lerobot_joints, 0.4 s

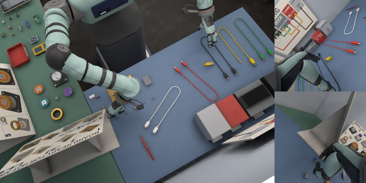R joints 129 42 -124 87 -118 106 -61, 599 -215 26, 10 -8 -99, 0 -100 8, 6, tips 14 26 91, 15 53 92, 5 37 62. L joints 62 101 -34 131 98 -80 80, 492 305 104, -1 0 -100, -100 0 1, 81, tips 13 10 103, 18 -89 104, 3 -90 105. Torso joints 128. Base. Camera 846 -132 1000, -29 5 -95, 46 88 -10
{"right_j1.pos": 128.7, "right_j2.pos": 41.8, "right_j3.pos": -124.2, "right_j4.pos": 87.4, "right_j5.pos": -117.9, "right_j6.pos": 106.0, "right_j7.pos": -60.6, "right_grip.pos": 7, "right_thumb_x.pos": 14.3, "right_thumb_y.pos": 26.2, "right_thumb_z.pos": 90.8, "right_index_x.pos": 14.6, "right_index_y.pos": 53.0, "right_index_z.pos": 92.2, "right_middle_x.pos": 5.0, "right_middle_y.pos": 36.5, "right_middle_z.pos": 62.3, "left_j1.pos": 62.0, "left_j2.pos": 101.1, "left_j3.pos": -33.8, "left_j4.pos": 130.8, "left_j5.pos": 97.7, "left_j6.pos": -79.7, "left_j7.pos": 80.3, "left_grip.pos": 100, "left_thumb_x.pos": 12.7, "left_thumb_y.pos": 10.3, "left_thumb_z.pos": 103.3, "left_index_x.pos": 17.8, "left_index_y.pos": -89.0, "left_index_z.pos": 104.3, "left_middle_x.pos": 3.4, "left_middle_y.pos": -89.5, "left_middle_z.pos": 105.2, "t1.pos": 127.7, "forward.pos": 0.0, "left.pos": 0.0, "turn_left.pos": 0.0}

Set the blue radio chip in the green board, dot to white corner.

{"right_j1.pos": 128.3, "right_j2.pos": 41.9, "right_j3.pos": -124.3, "right_j4.pos": 87.3, "right_j5.pos": -118.2, "right_j6.pos": 105.5, "right_j7.pos": -60.5, "right_grip.pos": 8, "right_thumb_x.pos": 14.4, "right_thumb_y.pos": 26.1, "right_thumb_z.pos": 90.8, "right_index_x.pos": 14.1, "right_index_y.pos": 52.9, "right_index_z.pos": 92.1, "right_middle_x.pos": 4.9, "right_middle_y.pos": 36.7, "right_middle_z.pos": 61.7, "left_j1.pos": 62.0, "left_j2.pos": 101.1, "left_j3.pos": -33.8, "left_j4.pos": 130.8, "left_j5.pos": 97.7, "left_j6.pos": -79.7, "left_j7.pos": 80.3, "left_grip.pos": 100, "left_thumb_x.pos": 12.7, "left_thumb_y.pos": 10.3, "left_thumb_z.pos": 103.3, "left_index_x.pos": 17.8, "left_index_y.pos": -89.0, "left_index_z.pos": 104.3, "left_middle_x.pos": 3.4, "left_middle_y.pos": -89.5, "left_middle_z.pos": 105.2, "t1.pos": 127.7, "forward.pos": 0.1, "left.pos": -0.1, "turn_left.pos": 0.0}
